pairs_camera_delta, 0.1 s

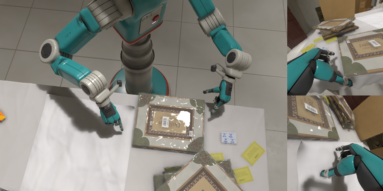R -88 78 865, 7 37 93, 48 80 -36, 38, tips 9 1 83, 10 69 82, 4 29 49, -7 26 44, -14 26 40. L 217 23 874, -62 45 65, -22 -89 40, 47, tips 10 8 81, 10 -69 82, 4 -29 50, -7 -26 44, -14 -25 40. Camera 849, 0 -39 -92

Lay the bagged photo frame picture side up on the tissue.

R: position x=+17 y=+13 z=-16 rotation rx=+4.4 ry=+5.9 rz=-4.2 grip=+8 thumb thumb_x=+1 thumb_y=-9 thumb_z=-2 index index_x=+0 index_y=+0 index_z=+0 middle middle_x=+0 middle_y=+0 middle_z=+0 ring ring_x=+1 ring_y=+0 ring_z=+0 little little_x=+0 little_y=-1 little_z=+1 | L: position x=-1 y=+1 z=+1 rotation rx=+0.0 ry=-0.1 rz=+0.0 grip=+1 thumb thumb_x=+0 thumb_y=+0 thumb_z=+0 index index_x=+0 index_y=+0 index_z=+0 middle middle_x=+0 middle_y=+0 middle_z=+0 ring ring_x=+0 ring_y=+0 ring_z=+0 little little_x=+0 little_y=+0 little_z=+0
